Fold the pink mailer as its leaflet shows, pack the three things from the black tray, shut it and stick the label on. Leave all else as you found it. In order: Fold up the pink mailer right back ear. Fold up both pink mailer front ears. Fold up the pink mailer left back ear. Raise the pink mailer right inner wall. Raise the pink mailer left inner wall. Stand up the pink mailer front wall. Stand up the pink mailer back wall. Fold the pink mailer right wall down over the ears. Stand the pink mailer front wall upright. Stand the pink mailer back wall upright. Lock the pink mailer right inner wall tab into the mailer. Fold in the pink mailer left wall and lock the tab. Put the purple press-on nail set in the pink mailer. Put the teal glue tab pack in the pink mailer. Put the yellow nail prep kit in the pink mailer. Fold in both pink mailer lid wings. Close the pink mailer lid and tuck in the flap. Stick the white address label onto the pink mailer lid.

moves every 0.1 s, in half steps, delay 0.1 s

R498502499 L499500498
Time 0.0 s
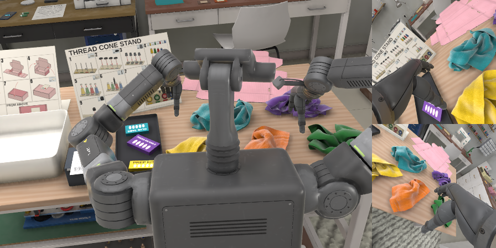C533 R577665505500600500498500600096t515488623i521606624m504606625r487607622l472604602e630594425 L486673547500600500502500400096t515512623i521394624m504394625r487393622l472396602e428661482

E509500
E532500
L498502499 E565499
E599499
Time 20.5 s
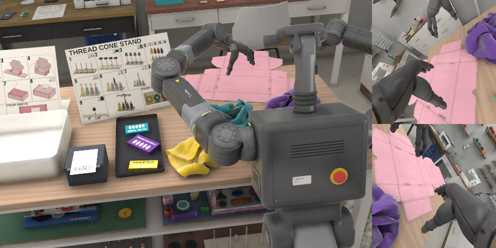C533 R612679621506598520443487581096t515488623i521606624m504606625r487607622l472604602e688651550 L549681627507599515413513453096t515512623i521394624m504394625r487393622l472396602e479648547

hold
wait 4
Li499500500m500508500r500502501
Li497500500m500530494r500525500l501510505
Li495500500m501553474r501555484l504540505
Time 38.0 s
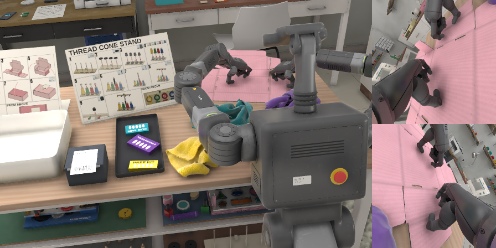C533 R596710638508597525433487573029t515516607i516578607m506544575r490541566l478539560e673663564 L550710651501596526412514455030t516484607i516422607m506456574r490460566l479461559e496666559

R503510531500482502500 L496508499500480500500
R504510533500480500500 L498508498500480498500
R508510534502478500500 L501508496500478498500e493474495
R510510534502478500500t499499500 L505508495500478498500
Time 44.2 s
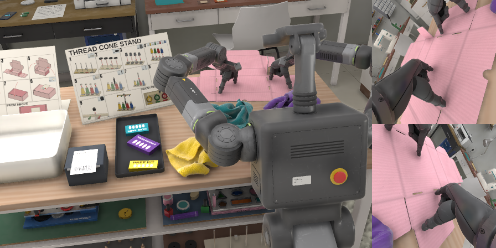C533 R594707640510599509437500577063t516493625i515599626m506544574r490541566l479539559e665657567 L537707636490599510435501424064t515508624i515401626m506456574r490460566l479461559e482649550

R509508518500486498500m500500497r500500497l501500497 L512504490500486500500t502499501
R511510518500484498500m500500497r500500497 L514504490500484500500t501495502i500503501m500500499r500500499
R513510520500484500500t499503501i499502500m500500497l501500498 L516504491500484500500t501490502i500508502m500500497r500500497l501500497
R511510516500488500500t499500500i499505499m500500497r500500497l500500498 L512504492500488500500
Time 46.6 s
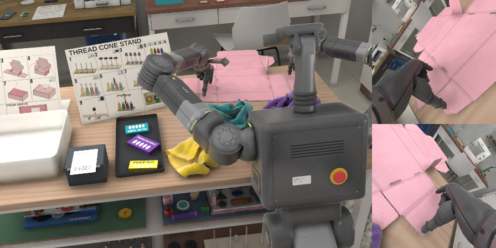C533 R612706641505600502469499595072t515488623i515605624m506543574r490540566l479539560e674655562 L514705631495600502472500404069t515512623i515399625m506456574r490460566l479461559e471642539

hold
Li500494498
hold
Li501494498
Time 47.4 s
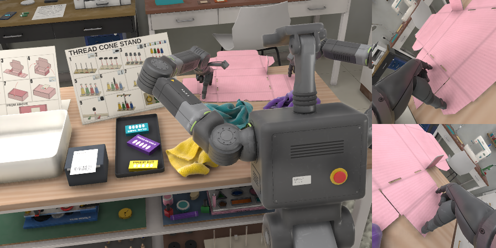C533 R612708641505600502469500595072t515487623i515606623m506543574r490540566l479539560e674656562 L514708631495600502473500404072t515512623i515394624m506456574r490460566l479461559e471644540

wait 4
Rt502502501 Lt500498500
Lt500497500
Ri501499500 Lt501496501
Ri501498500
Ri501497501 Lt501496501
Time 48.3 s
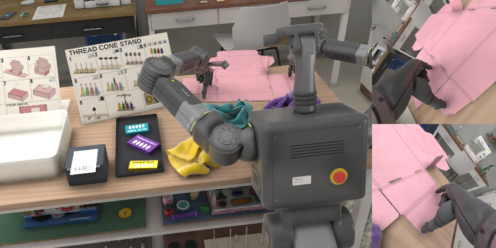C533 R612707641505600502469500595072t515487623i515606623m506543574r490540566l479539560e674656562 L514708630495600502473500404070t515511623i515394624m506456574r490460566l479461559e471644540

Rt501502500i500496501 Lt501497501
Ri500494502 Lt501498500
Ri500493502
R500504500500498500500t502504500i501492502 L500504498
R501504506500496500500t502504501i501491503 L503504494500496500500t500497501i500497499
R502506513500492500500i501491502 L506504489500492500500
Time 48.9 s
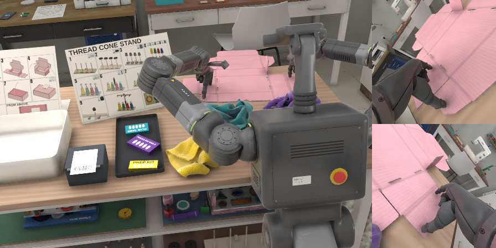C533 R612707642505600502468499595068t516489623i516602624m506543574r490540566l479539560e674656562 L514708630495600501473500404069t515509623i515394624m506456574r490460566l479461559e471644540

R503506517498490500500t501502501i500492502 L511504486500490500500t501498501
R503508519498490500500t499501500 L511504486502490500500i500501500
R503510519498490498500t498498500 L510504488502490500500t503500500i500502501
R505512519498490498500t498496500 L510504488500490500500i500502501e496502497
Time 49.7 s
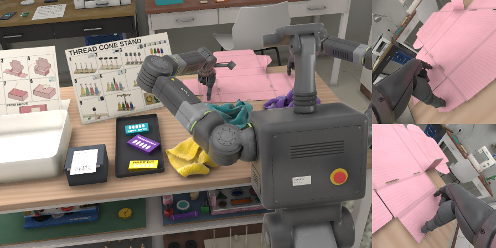C533 R612707650504600504456498590065t515488623i516592627m506543574r490540566l479539560e671659565 L518707626495600500485500401068t515508623i515394624m506456574r490460566l479461559e471642539

Ri499506498 L506504491502492500500t503500500
Ri500506498
hold
Ri500504499
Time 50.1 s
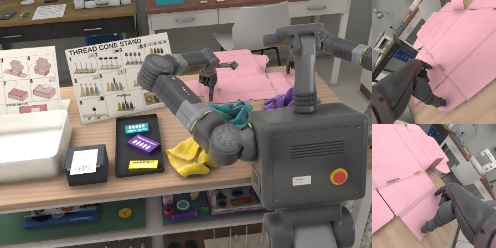C533 R613707652504600504453499588067t515488623i515597626m506543574r490540566l479539560e670660566 L519707625495600501489500401067t516507624i515394624m506456574r490460566l479461559e471641539

Lt502501500
Ri500502500
Ri500501500
Ri499500500
Rt500499500i500499500
hold
Lt501501499
R500508498i500499501
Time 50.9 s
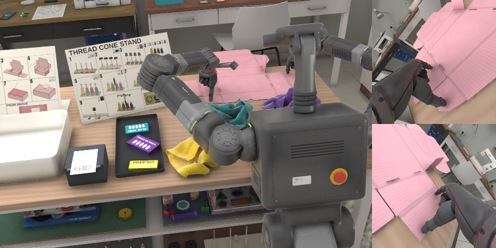C533 R613707652504600503453499588068t515488623i515598625m506543574r490540566l479539560e670660566 L519707625495600501489500401067t516507624i515394624m506456574r490460566l479461559e471641539

Ri500498501
Lt503501500
L500504498t502500500
Ri500499500
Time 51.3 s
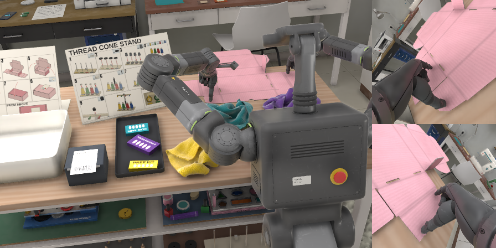C533 R613707652504600504453499588068t515487623i515597626m506543574r490540566l479539560e669660566 L519707625495600501489500401068t516508623i515394624m506456574r490460566l479461559e471641539

hold
Ri501500500 Lt501500500
hold
Ri501500500
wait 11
Ri500499500
hold
hold
hold
hold
Ri501498501
Lt502500500
Ri501497501
hold
hold
Ri500498500
hold
hold
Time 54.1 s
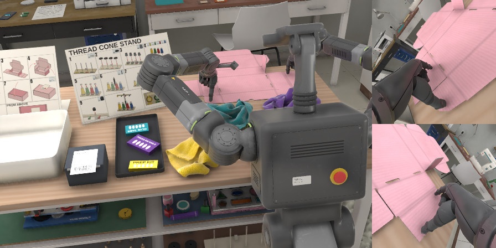C533 R613707652504600504453499588068t515487623i515597626m506543574r490540566l479539560e669660566 L519707624495600501489500401068t516508623i515394624m506456574r490460566l479461559e471641539

Rt500501500
hold
hold
Ri501497501 Lt503500500
hold
Ri501496501
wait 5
R501488494498496500500e493488503
R502470488496492497500i501496501e496480497
R502466474496480497500i500498500e507482493
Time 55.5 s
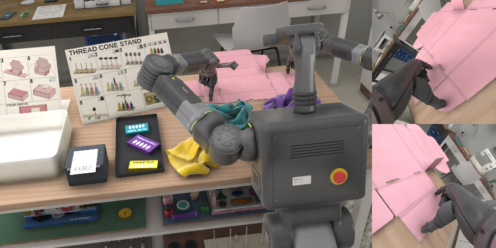C533 R613707652504600503453499588067t515488623i516596626m506543574r490540566l479539560e669659566 L519707625495600500489500401068t516508622i515394624m506456574r490460566l479461559e471641539

R499478457494468497500i499509498
R501492447494460497500i499511497 Lt502500500
R501494447494460497500i500510498
R503498448494460497500i500505499
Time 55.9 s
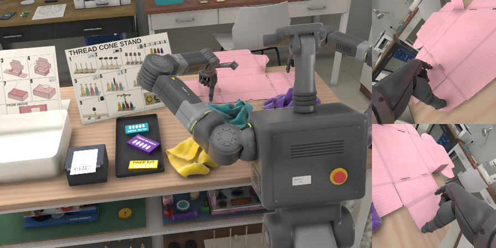C533 R613702645506600501437503578069t515488623i515601625m506543574r490540566l479539560e673658564 L519707625495600500489500401068t517508622i515394624m506456574r490460566l479461559e471641539

R501498447494460497500
R501498447494458497500
R501496447494458497500
R501496447494460497500
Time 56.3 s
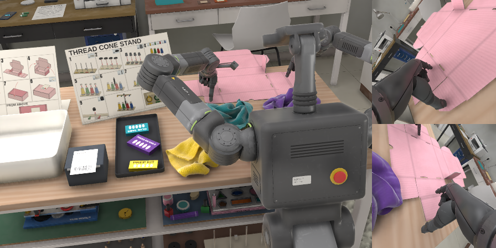C533 R613701635508600500418507557071t515488623i515605624m506543574r490540566l479539560e677659561 L519707625495600501489500401068t517508622i515394624m506456574r490460566l479461559e471641539

R501496447494460497500e507500495
R499496447494460497500e502496498
R500500449494462497500e502498498
R501512458494468497500
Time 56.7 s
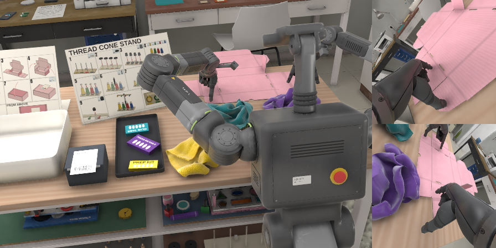C533 R613700625510599499406510532071t515488623i515605624m506543574r490540566l479539560e680660560 L519707625495600501489500401068t517508622i515394624m506456574r490460566l479461559e471641539

R502524466494476497500
R500528474
R500524478 Lt501500500
R502516478500500500500
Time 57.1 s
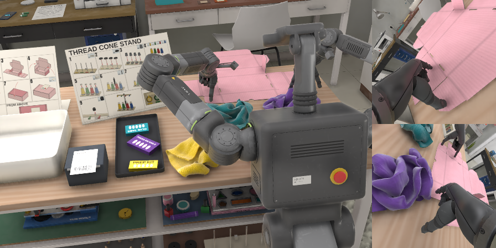C533 R614703618512599498402512515071t515488623i515605624m506543574r490540566l479539560e681662559 L519707625495600501489500401068t517509622i515394624m506456574r490460566l479461559e471641539

R502508476
R502502476
R502500474
R502502474
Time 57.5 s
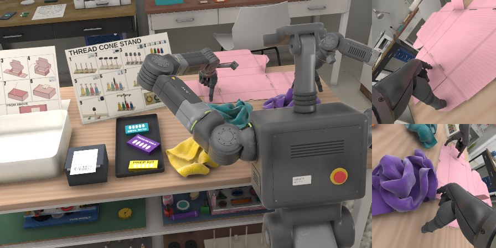C533 R614705613512599498402512515071t515488623i515605624m506543574r490540566l479539560e684663557 L519707625495600501489500401068t517509622i515394624m506456574r490460566l479461559e471641539

R502504474
R502506474
R502506474
R500504474e512494488
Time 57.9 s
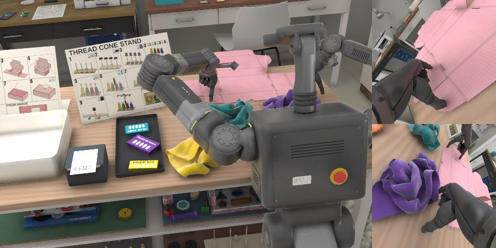C533 R615705609512599498402512516071t515488623i515606624m506543574r490540566l479539560e687663554 L519707624495600501489500401069t517509622i515394624m506456574r490460566l479461559e471641539

R500504474
R500504474
R503504472
R503504472 Li499501500
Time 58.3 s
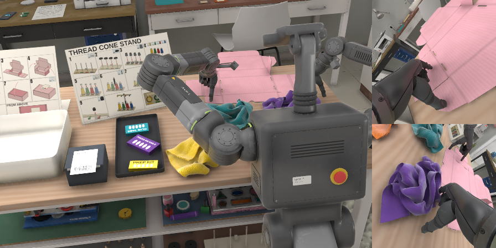C533 R615705604512599498402512516071t515488623i514606623m506543574r490540566l479539560e690663552 L519707624495600501489500401069t517509622i516394624m506456574r490460566l479461559e471641539

R502504474 Lt500499500
R502502474i502498501
R502500476
R500486486
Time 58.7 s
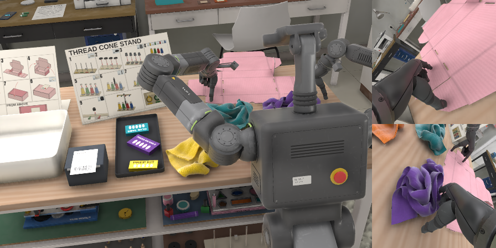C533 R615705599512599498402512516072t515488623i514607623m506543574r490540566l479539560e692663549 L519708624495600501489500401069t517509622i515395624m506456574r490460566l479461559e471641539

R500470500 Lt499499501
R499456516502504500500
R498454526504510503500i499501499e488476508
R500462538505520505500e491476505
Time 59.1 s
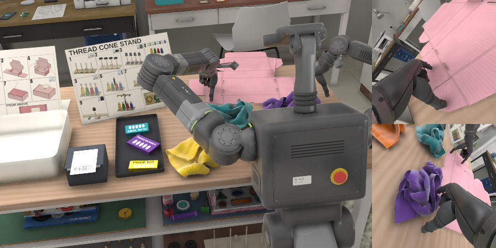C533 R616700599512599498402512516071t515488623i516605624m506543574r490540566l479539560e692662549 L519707625495600501489500401069t517510622i515395624m506456574r490460566l479461559e471641539

R502474549507530507500 Li501500500
R503480555509536508500
R503484555511538508500 Lt499499500
R503484553511536508500
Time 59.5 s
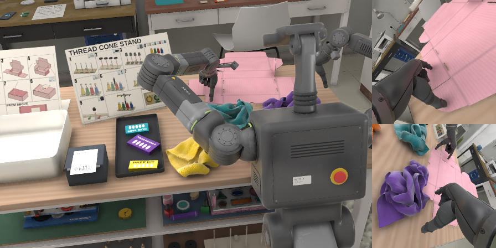C533 R616694608508600501406507534069t515488623i515602625m506543574r490540566l479539560e691658550 L519707624495600501490500401068t517509623i515395624m506456574r490460566l479461559e471641539

R504484547511534508500
R501490529508522503500 Li500499500
Lt498499500
R498502500
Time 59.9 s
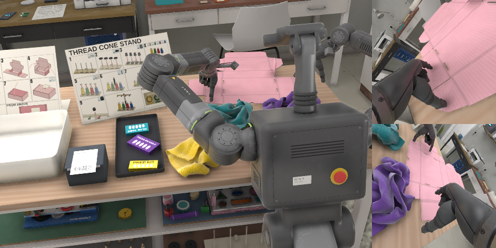C533 R616691617504600506416500554069t515488623i515602625m506543574r490540566l479539560e691658550 L519707624495600500490500401069t517509623i515394624m506456574r490460566l479461559e471641539

hold
Li500501500
hold
hold
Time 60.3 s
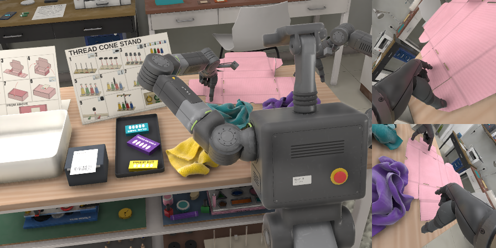C533 R616691618504600506416500554069t515488623i515602625m506543574r490540566l479539560e690658550 L519707624495600500490500401069t517509623i515394624m506456574r490460566l479461559e471641539

R496502499
Lt498499500
hold
hold
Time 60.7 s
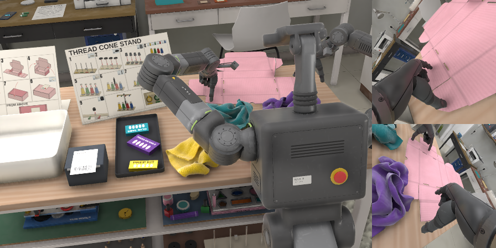C533 R616691618504600506416500554069t515488623i515602625m506543574r490540566l479539560e690658550 L519707624495600500490500401069t515509623i515394623m506456574r490460566l479461559e471641539

hold
Lt497499500
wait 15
Lt497499500
hold
hold
hold
hold
hold
hold
R491498484497514504500 L498482498
R483496471497530506500 L504462499500504500500
R478494460497538508500 L526450500502514498500t500501500
R478494460495538507500e506480489 L553460501504526499500t502503500
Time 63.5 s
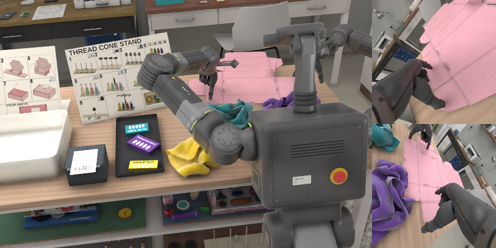C533 R614691615503600504421499562069t515488623i515602625m506543574r490540566l479539560e691657549 L519704625495600500489500401068t513508623i515395623m506456574r490460566l479461559e471640538

R478496462495540507500e504478490 L572476504507534497500t502504500
R478496464495540507500e499480496 L580490506507536497500
R478494462495540507500e496478497 L582496506507538497500
R478496462495540507500 L582498506507538497500
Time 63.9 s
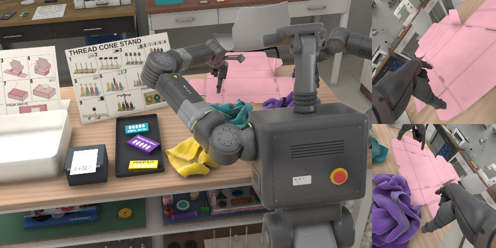C533 R610689608498600502440498580069t515488623i515602625m506543574r490540566l479539560e692653547 L532698626497600504469503405072t515512623i515395623m506456574r490460566l479461559e475639541

R478494462495538507500 L580498506507538497500
R478496462495538507500 L580498506507538497500
R478494460495540507500 L583498504505538497500
R478496464495536507500 L580498506505538497500e539526533
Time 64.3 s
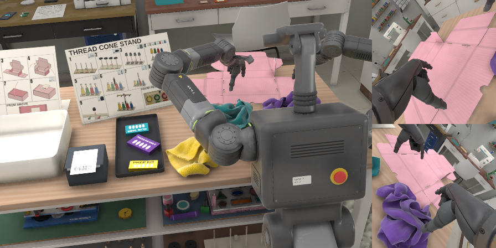C533 R606688601493600499464498593069t515488623i515602625m506543574r490540566l479539560e691650547 L548698627500600509446507416072t515512623i515395623m506456574r490460566l479461559e480643547

R486498475497524506500 L580498506507538497500e545524534
R494500489 L578498505507538497500e545528532
L580498506507538497500e549534533
L574498505505534497500e552534531
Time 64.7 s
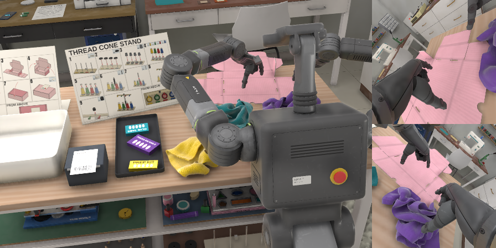C533 R603687596489599499481499598069t515488623i515602625m506543574r490540566l479539560e689647549 L564697629504599512426511434072t515512623i515395623m506456574r490460566l479461559e488648553

L550500502505524497500e537522521
L518500499e515510509
hold
hold
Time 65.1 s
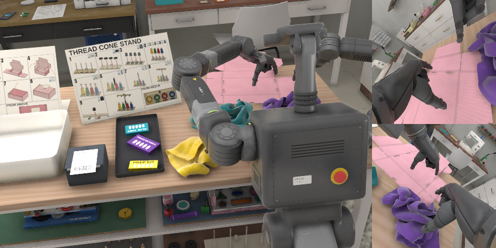C533 R603687596489599498481500598070t515488623i515602625m506543574r490540566l479539560e688647549 L575696630508599513416514448072t515512623i515395623m506456574r490460566l479461559e495653557

hold
hold
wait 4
Lm500500503r500500501
Li502500501m499497520r500504509l501501504
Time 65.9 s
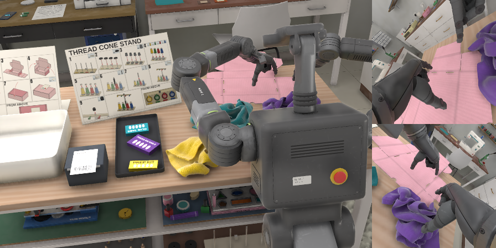C533 R603687596489599498481500598070t515488623i515602625m506543574r490540566l479539560e689648549 L575696630508599514416514447072t515512623i515395623m506456574r490460566l479461559e495653557

Li504500501m498477542r498491538l501502523
Li505500501m498453545r497458554l498480545
Lm499442530r497439545l491446542
Li502500500m500463510r499446519l491440522
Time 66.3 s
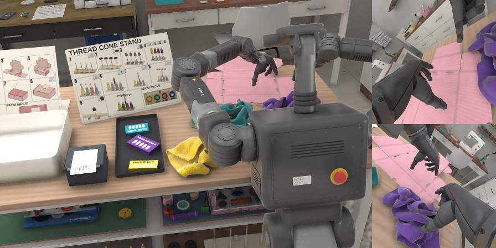C533 R603687596489599498481500598070t515488623i515602625m506543574r490540566l479539560e689648549 L575697630508599514416514447087t515512623i520394624m504426621r488440615l478455595e495653557

Lm500480500r501473502l495458501
Lm500492499r500485498l500480493
Ll501491495
hold
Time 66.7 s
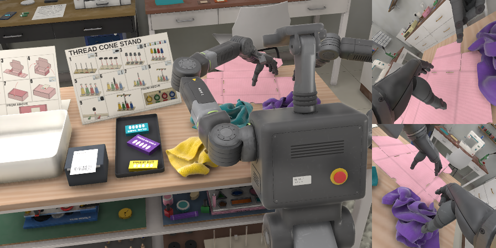C533 R603687596489599498481500598070t515488623i515602625m506543574r490540566l479539560e689648549 L575697630508599514416514447096t515513623i521394624m504395625r488396623l472400605e495653557

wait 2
Ri501503499m500500504r500500501
Ri503503499m499503521r500498512l500499504 Ll499496498
Ri505503499m498524542r498512541l500500525
Ri505503499m498555545r496539554l497523546
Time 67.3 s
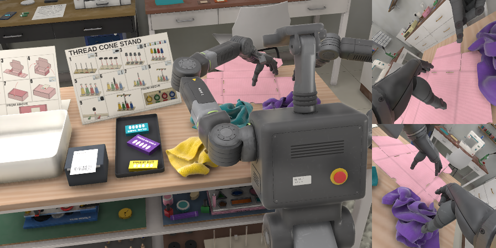C533 R603687596489599498481500598069t515488623i516602625m506543580r490539569l479539560e689648549 L575697630508599514416514447096t515512623i521394624m504394625r487393622l473399604e495653557

Ri503504499m499553529r497565541l492558540
Rm500540509r499549518l492564517
Rm500518500r501527501l495543498
Rr501513498l500517494
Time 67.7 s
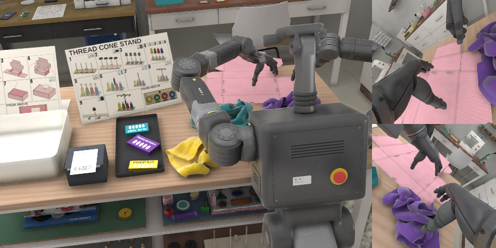C533 R603687596489599498481500598096t515488623i521604625m504598626r487594624l472587609e689648549 L575697630508599514416514447096t515512623i521394624m504394625r487393622l472396602e495653557

Rl501505497
hold
hold
Rl500500501
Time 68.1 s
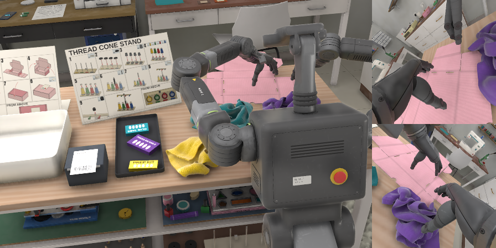C533 R603687596489599498481500598096t515488623i521606624m504606625r488607622l472604602e689648549 L575697630508599514416514447096t515512623i521394624m504394625r487393622l472395602e495653557

Rl500499501
Rl500500501
hold
R498502498t500502501i500498501m500498500r500497500l500499500 Lt500497501i500502501m500503500r500503500l500502501
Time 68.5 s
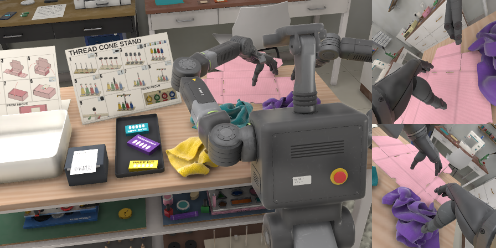C533 R603687596489599498481500598096t515488623i521606624m504606625r488607622l472603603e689648549 L575697630508599514416514447096t515512623i521394624m504394625r487393622l472395602e495653557

R496504499 L504502499
R494506499t500504501i500497501m500496500l500499501 L510504500t500495501i500505501m500504500
R494506501t500506502m500499501r500497500 L516504501t500497501m500503500r500503500l500502501
R494506501t500512503i500495502m500498501r500495500l499499500 L516504501t500495501m500504500l501500500
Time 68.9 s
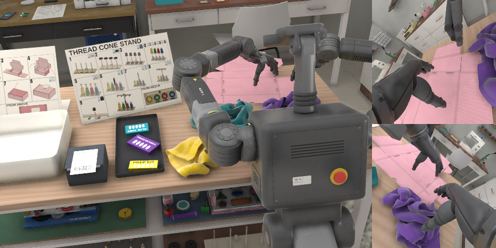C533 R602688596489599498481500598096t515491624i521603625m504603625r488604622l473600605e688648549 L576697630508599514416514447095t515508624i521398625m504397625r487396622l472398603e496653558

R494506501t500503500i500496500m500499500 L516504501t500496501i500501500m500501500r500505500l500503502
R494506501t500510502i500495502m500496500r500496500l500497501 L514504502t500489502i500504502m500502501r500506500l500505503
R494506501t500496499i500503499m500499500r500499500l500498501 L514504502t500498500i500503500m500504500r500501500l500499500
R494506501t500500499i500499499m500495500r500496500l500497502 L514504500t500497499i500504499m500505500r500504500l500501501
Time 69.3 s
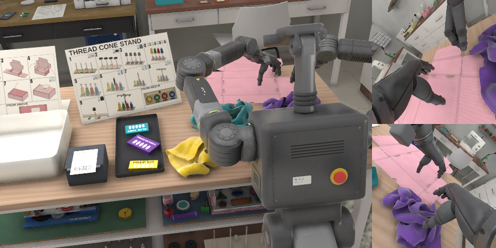C533 R601689597489599498481500598084t515500626i521597627m504601626r488599622l472598605e687648550 L580697631508599513416514447086t515501625i521401626m504400625r487402622l472401605e498654559

R494506501t500497499i500500499r500496500 L514502500t500500499i500503499m500505500r500504500l501504502
R494506501t500500499i500495499m500493500l500496502 L514502502t500497499i500505498m500505500r500504499l500504502
R494506499t500502499i500498499r500496500 L514502502t500496500i500502499m500505500r500504500
R494506499t500505500i500497500m500495500r500496500l500496501 L514504500t500495500i500504500m500505500r500504500l500504502
